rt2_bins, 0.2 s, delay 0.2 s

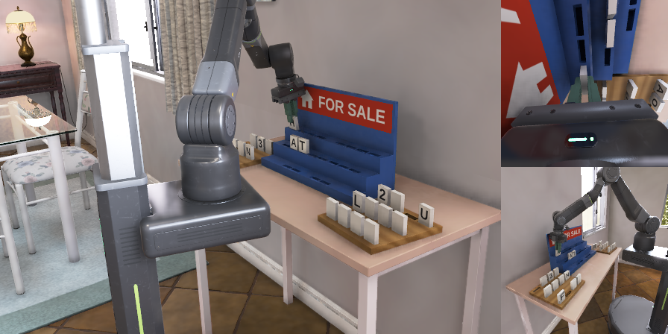R 475 491 939, 16 4 -99, -96 -24 -16, 11. Base. Camera -202 -1191 1391, 28 90 -33, 95 -31 -5

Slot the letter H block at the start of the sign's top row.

0 128 128 128 128 128 128 165 128 128 128
